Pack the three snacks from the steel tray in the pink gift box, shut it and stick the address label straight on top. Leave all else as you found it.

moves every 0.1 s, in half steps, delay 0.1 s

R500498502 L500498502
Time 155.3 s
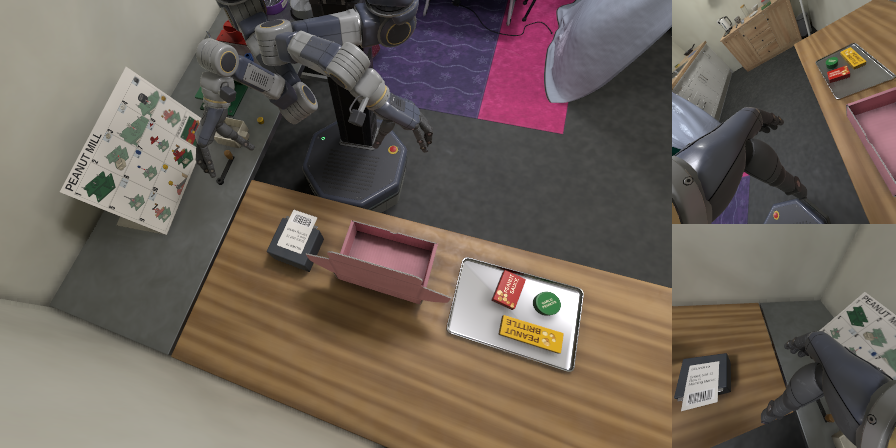C567 R405687368524592470416504446096t515488623i521606624m504606625r487607622l472604602e442707424 L511690370497599485401499514096t515512623i521394624m504394625r487393622l472396602e438665438

R500494502 L502494502
R500480502e500482500 L502480502e500482498
R502464502e500464500 L500464502e500464498
R501452504e498456498 L500454502e500456498
R501452504e499456496 L501452504e500458498
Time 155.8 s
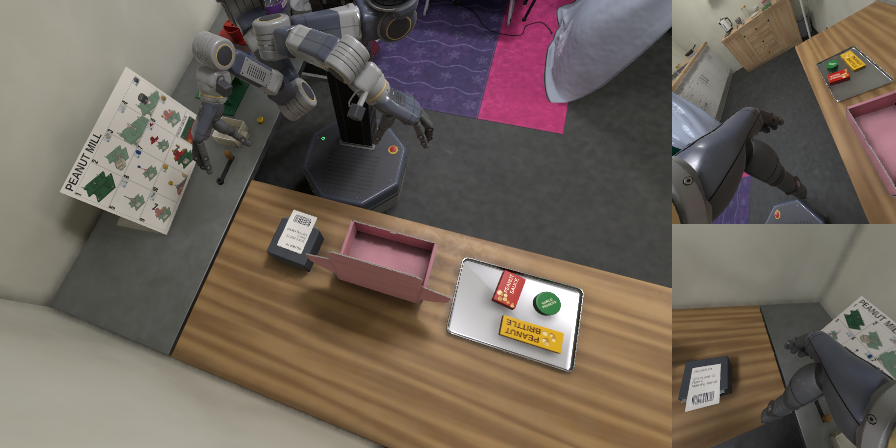C567 R405681368524592470416504446096t515488623i521606624m504606625r487607622l472604602e442702423 L511684369497599486401499514096t515512623i521394624m504394625r487393622l472396602e438661438

R500458502e498458498 L502456502e501460496
R500470500e499468504 L500470500e500468498
R500486502e499484506 L500488502e500482500
hold
hold
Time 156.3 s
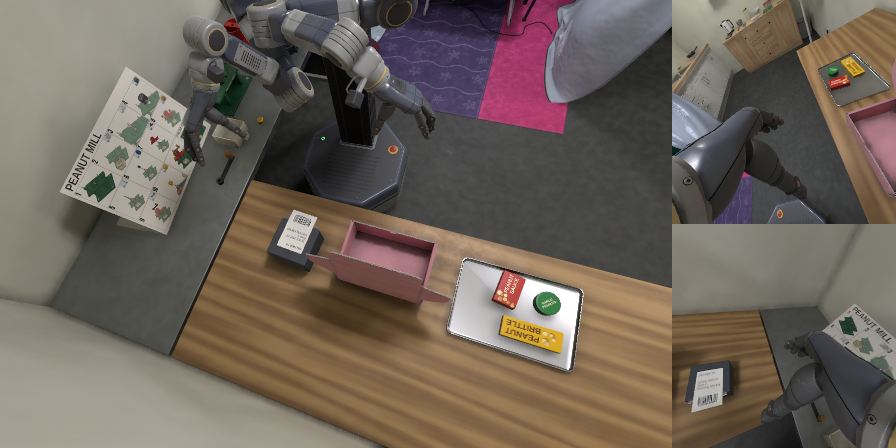C567 R405673368524592470416504446096t515488623i521606624m504606625r487607622l472604602e442693424 L511676370497599486401499514096t515512623i521394624m504394625r487393622l472396602e438651438

hold
hold
hold
Re485508495
Re467514491
Re467514493 L500498502
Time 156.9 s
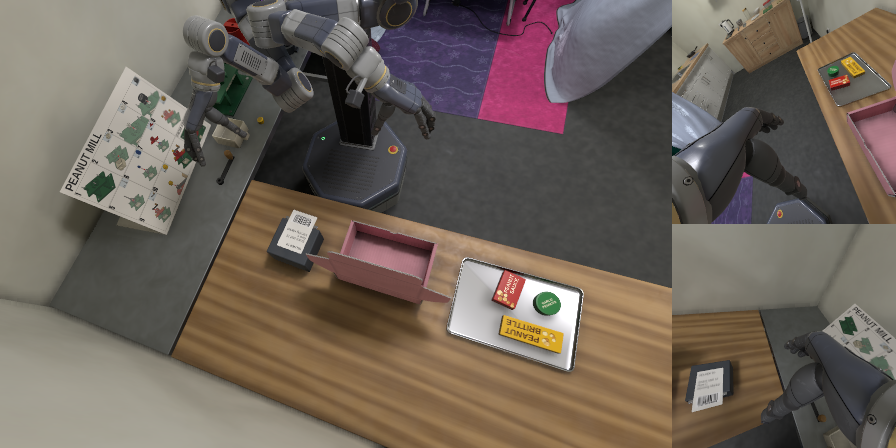C567 R405673368524592470416504446096t515488623i521606624m504606625r487607622l472604602e440693423 L511676370497599486401499514096t515512623i521394624m504394625r487393622l472396602e438651438

hold
hold
R502498502
hold
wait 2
B500504500
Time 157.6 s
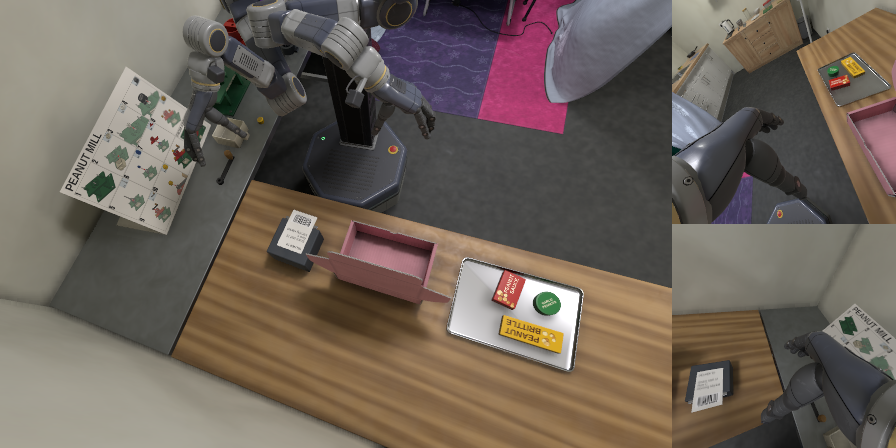C567 R405673368524592470416504446096t515488623i521606624m504606625r487607622l472604602e436695423 L511676370497599486401499514096t515512623i521394624m504394625r487393622l472396602e438651438

B500513499
B499523498
B499531497
B499540496
B499547495
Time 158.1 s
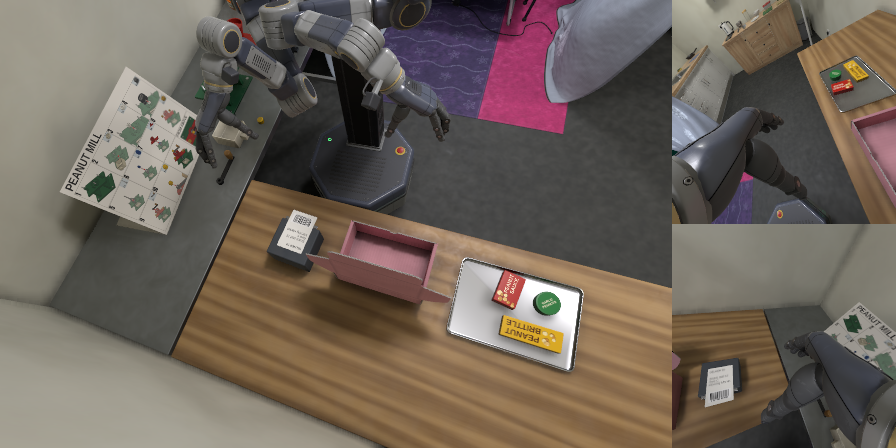C567 R415673366524592469416504446096t515488623i521606624m504606625r487607622l472604602e445695420 L520676367497599486401499515096t515512623i521394624m504394625r487393622l472396602e446651435

B499553495
B499558494
B499562494
B498564494
B498566494
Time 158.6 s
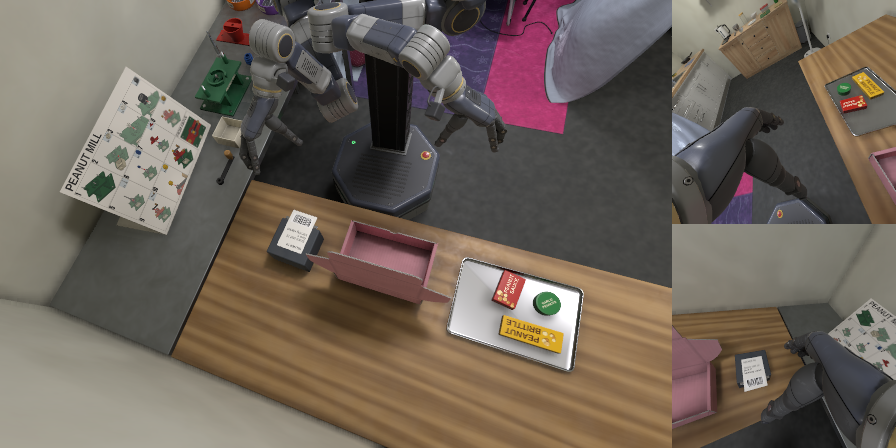C567 R443673359523592469415504448096t515488623i521606624m504606625r487607622l472604602e472695413 L549676357496599486401499517096t515512623i521394624m504394625r487393622l472396602e474651428

B499565494
B499563494
B499560494
B499556494
B499550495
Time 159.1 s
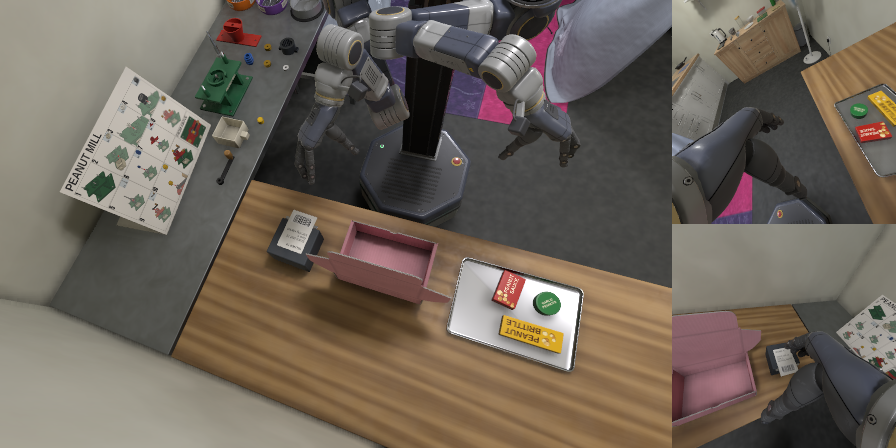C567 R474673350522592468413504450096t515488623i521606624m504606625r487607622l472604602e505695403 L580676345496599486402499519096t515512623i521394624m504394625r487393622l472396602e508651418

B498543496
B499535497
B499527497
B499518498
B500508499
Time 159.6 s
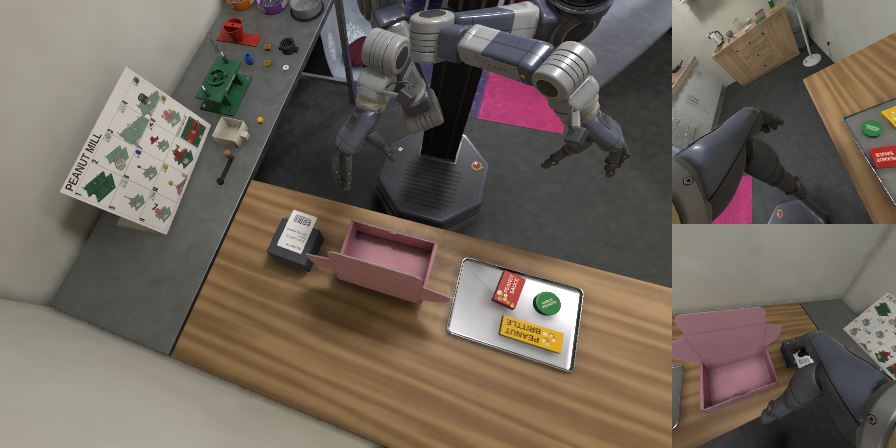C567 R492673344522592468413504452096t515488623i521606624m504606625r487607622l472604602e526695397 L598676339495599486402498521096t515512623i521394624m504394625r487393622l472396602e528651412

hold
hold
hold
hold
hold
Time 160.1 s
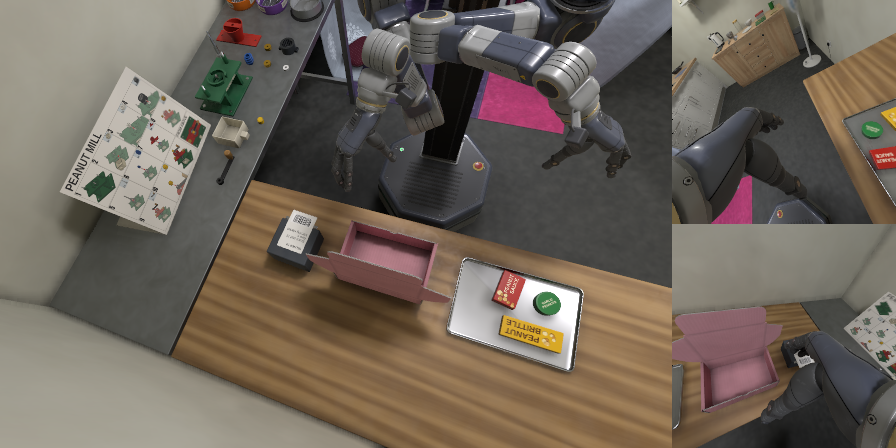C567 R492673344522592468413504452096t515488623i521606624m504606625r487607622l472604602e527695396 L598676338496599486402499521096t515512623i521394624m504394625r487393622l472396602e530651411

hold
hold
hold
hold
Lr500504501
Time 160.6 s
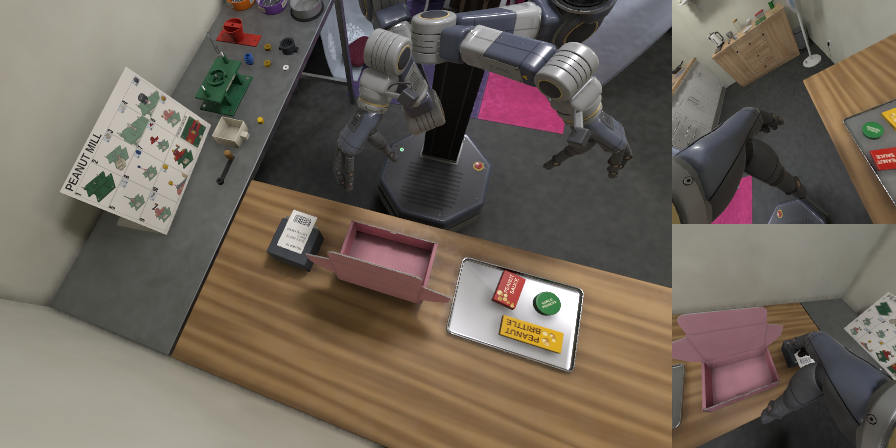C567 R492673344522592468413504452096t515488623i521606624m504606625r487607622l472604602e527695396 L598676338496599486402499521096t515512623i521394624m504394625r487393622l472396602e530651411

Li501500500m501500500r500524499l501512505
Li502500500m502500500r501558481l504543504
Li502500500r502559455l507562480
Lr502537451l506549456
Lr502511468l503521457
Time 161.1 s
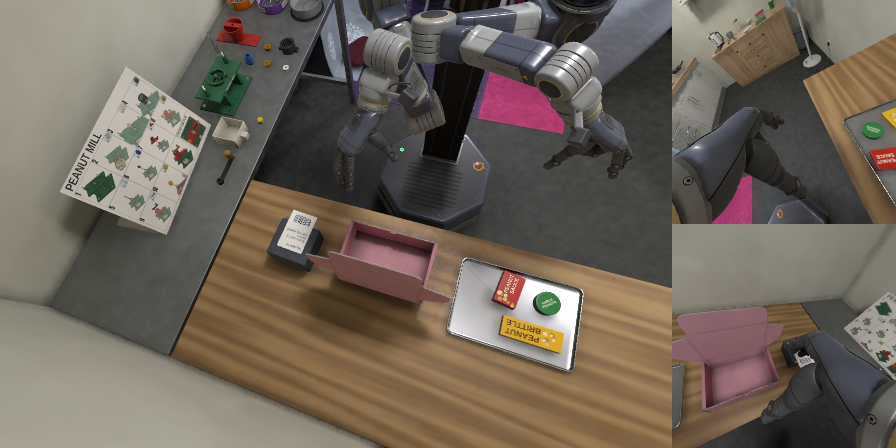C567 R492673344522592468413504452096t515488623i521606624m504606625r487607622l472604602e527695396 L598676338496599486402499521096t515512623i523395624m506394625r489457590l477452596e530651411

Lr501501489l500502479
Ll501500495
R493502503497498504500 Lt500495501i500509501m500506500r500499495l500499496
R466514509494490515500e504522515 Lt500488501i500515501m500512500
R441524513490482525500e510532524 Lt500488501m500512500
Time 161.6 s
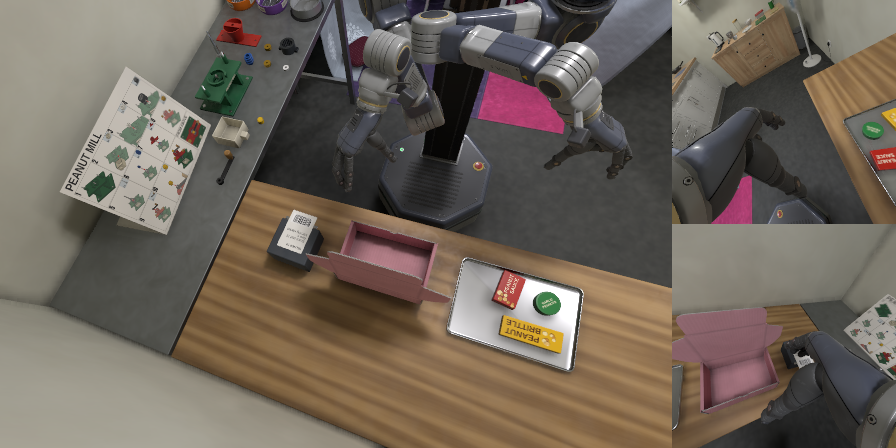C567 R491674344520592467413501450096t515488623i521606624m504606625r487607622l472604602e527696396 L598676338496599486402499521095t515509624i523400625m506397625r490460568l479461561e530651411

R433528514487480528500e498542528 Lt500494500i501504500m500505500
R433530514485480530500e477552533 L500500500498502498500t500495500i501501500m500505500
R433530514485482530500 L504504490492508487500t500494501i500503500m500503500
R433530514487482528500 L505506483485512477500t500498500i500501500m500501500
R433530514487480528500e450556545 L505508481484514473500t500494500i500502500m500502500
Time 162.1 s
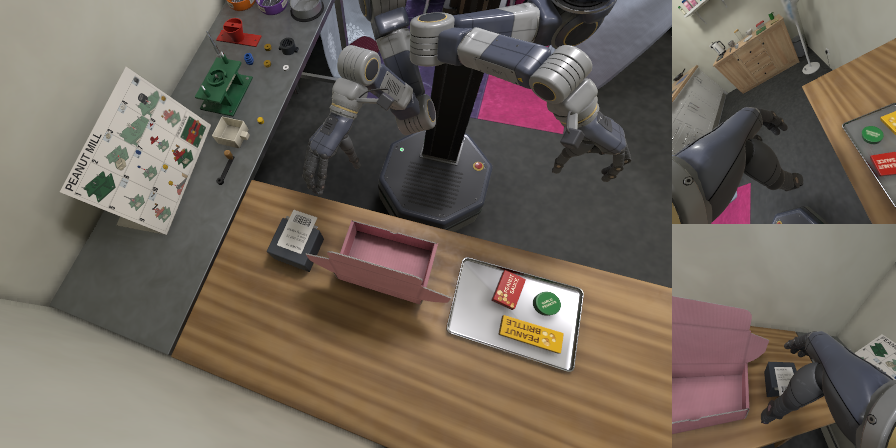C567 R471682347501591458428472436096t515488623i521606624m504606625r487607622l472604602e524708405 L599677336502598482403506524072t515496625i524410625m506408625r490460566l478461559e530654412

R433528514485480530500e449556551 L505510481484516473500t500501500i500499500
R435530516485480530500 L505510481484516473500t500501500
R435530514487480528500 L507508481484514473500
R435528514487482528500 L507508481484514473500
R435530514485482528500 L507510479482514475500
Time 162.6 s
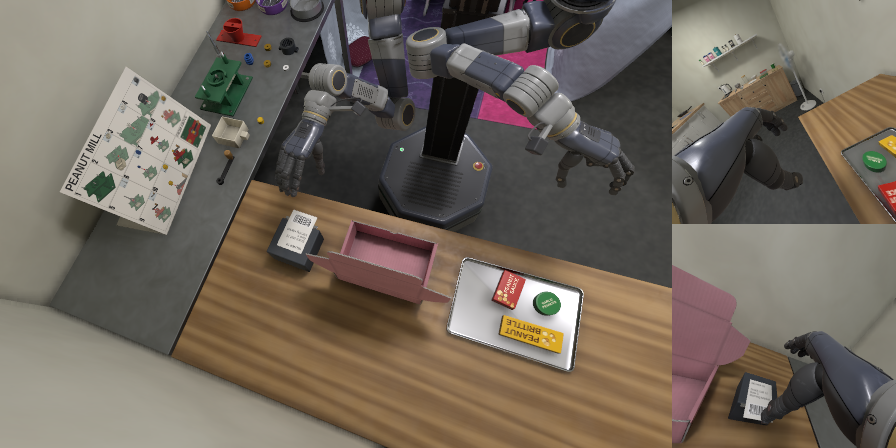C567 R452691351486584447453447429096t515488623i521606624m504606625r487607622l472604602e512722418 L601679330523591465413535535071t515496625i524410625m506410625r490460566l478461559e530670419

R435532514485480528500 L507510479484514475500
R444526511488482524500 L507510481484516473500
R468512507492490515500 L509510481484516473500
L509510481484514475500
L511510480484514475500
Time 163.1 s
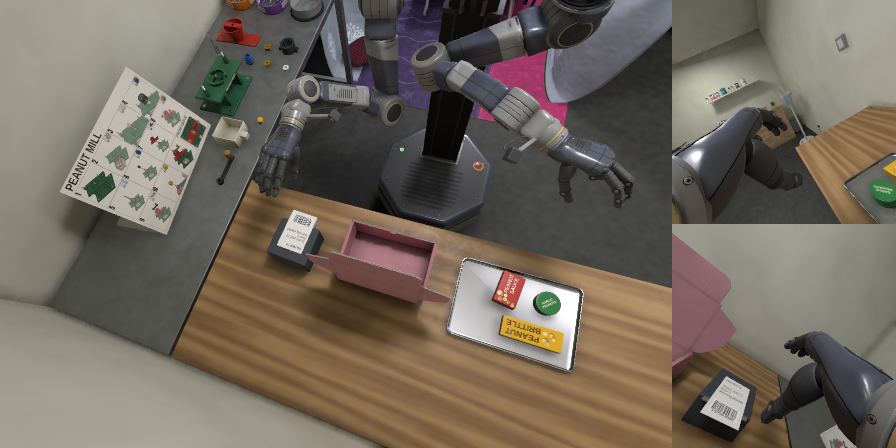C567 R437697353478574437475433430096t515488623i521606624m504606625r487607622l472604602e504728429 L603681323538576447431561538071t515496625i524410625m506410625r490460566l478461559e535689426

L509510481485514477500e541568511
hold
L502500500498502498500
L502500502500500500500
hold
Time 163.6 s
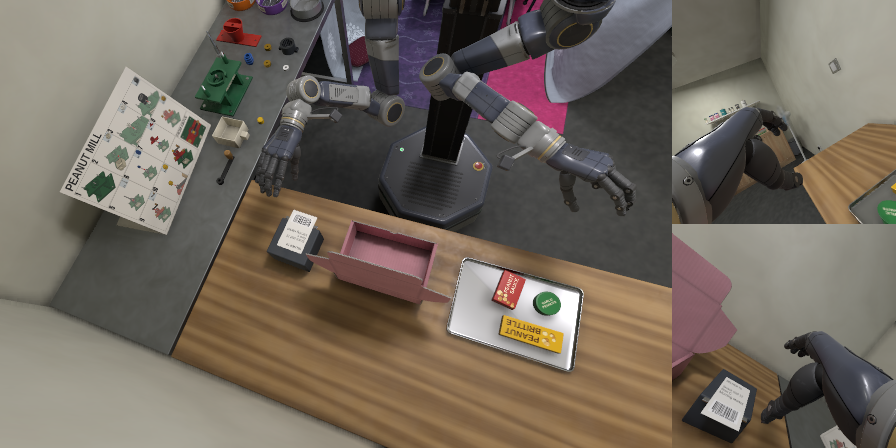C567 R438697353478574437475433430096t515488623i521606624m504606625r487607622l472604602e505728429 L604683319542566438442572538071t515496625i524410625m506410625r490460566l478461559e543701428

hold
hold
R504498503 L504500503
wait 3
L504496501498500500500
L507490495496500497500
L510478487491502492500
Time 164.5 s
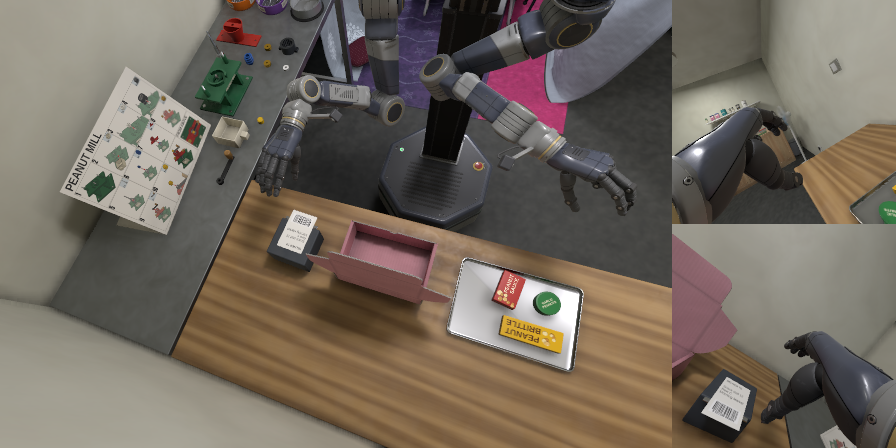C567 R438697353478574437475433430096t515488623i521606624m504606625r487607622l472604602e505728429 L605682319543566438442573537071t515496625i524410625m506410625r490460566l478461559e543701428

L514464478486504488500
L517454470482504483500
L518444466477506478500
L516436464474510474500
L512432461475512468500
